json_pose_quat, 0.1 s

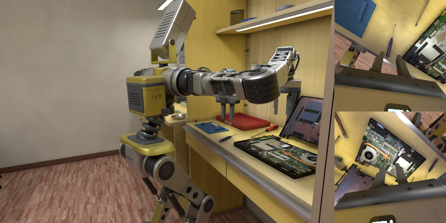R 261 -448 194, 0 0 -100, -46 89 0, 28. L 295 -170 118, 0 0 -100, 4 -100 0, 34. Base. Camera -572 -837 399, 58 78 -22, 80 -60 -5
{"right": {"position": [0.261, -0.448, 0.194], "rotation": [0.000, 0.235, -0.972, 0.000], "gripper": 0.028}, "left": {"position": [0.295, -0.170, 0.118], "rotation": [0.000, 1.000, 0.021, 0.000], "gripper": 0.034}, "base": [0.000, 0.000, 0.000]}

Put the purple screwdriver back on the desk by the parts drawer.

{"left": {"position": [0.295, -0.170, 0.120]}}
